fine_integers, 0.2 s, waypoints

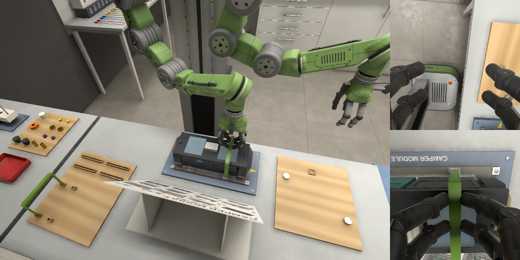R 309 217 131, 0 1 -100, -1 100 1, 8, tips 19 -12 146, 18 13 146, -18 12 146, -18 -12 146. L 150 590 199, 0 0 -100, 100 5 0, 69, tips 18 43 147, 18 -42 146, -18 -42 147, -18 42 146. Base. Camera 825 262 776, -63 -23 -74, -27 96 -6
30941,21738,13088,-223,31382,130,845,1865,-1180,14620,1842,1266,14615,-1842,1209,14624,-1842,-1224,14607,15014,58968,19934,21665,22737,85,6899,1844,4261,14678,1842,-4237,14641,-1842,-4229,14696,-1842,4239,14637,0,0,0

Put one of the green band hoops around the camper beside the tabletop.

31021,21708,12618,-214,31373,149,0,1865,34,14105,1842,-713,13705,-1842,-769,13644,-1842,654,13715,15019,58993,19918,21666,22738,71,6948,1844,4283,14679,1842,-4269,14642,-1842,-4261,14698,-1842,4271,14638,-12,-6,0
